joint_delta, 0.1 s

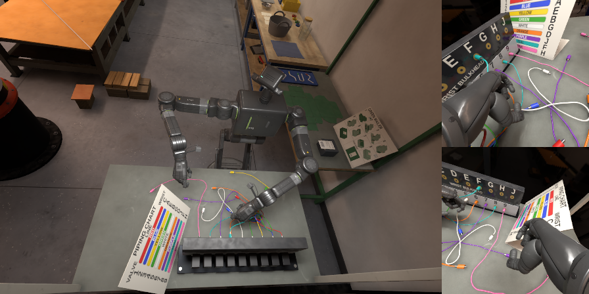R joints 95 97 -90 117 86 -52 40, 405 -401 1053, 6 35 -93, 98 -18 0, 14, tips 18 27 106, 17 68 107, 7 43 74, -10 40 66, -21 40 59. L joints 79 7 -88 65 88 -44 18, 529 -136 941, -25 -26 -93, -73 68 0, 14, tips 17 -27 106, 17 -68 108, 6 -44 74, -10 -41 66, -21 -39 60. Torso joints 335. Base. Camera 866 -399 2057, -56 14 -81, 3 99 15

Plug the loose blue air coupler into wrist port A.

R500500500499501500499500i500500500m500500500r500500500l500500500 L462483490448532523412501t500500500i500500500m500500499r500500499l500500499 B500500500
